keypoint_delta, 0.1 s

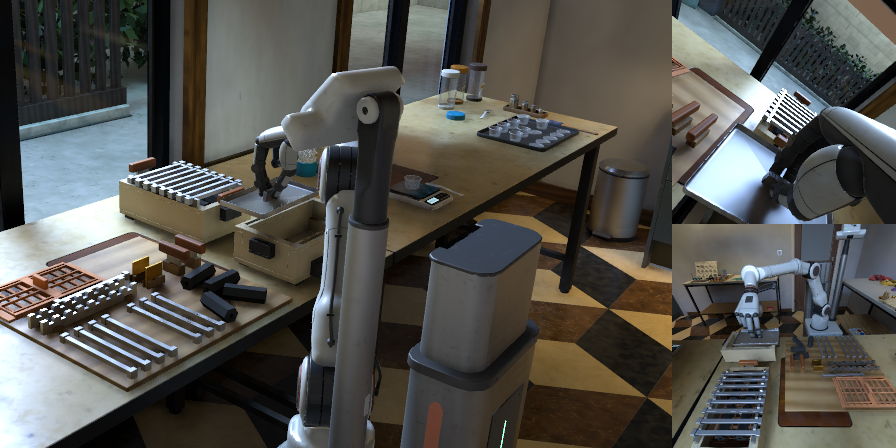R -94 691 1889, -11 99 7, -81 -13 56, 4, tips 21 55 176, 33 80 178, 8 81 178, -15 61 79, -31 60 72. Base. Camera 867, 3 38 93, 100 -8 0

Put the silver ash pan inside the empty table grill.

R546514512499500502506501497t504529488i497484493m500487493r500501500l501500500 B500500500
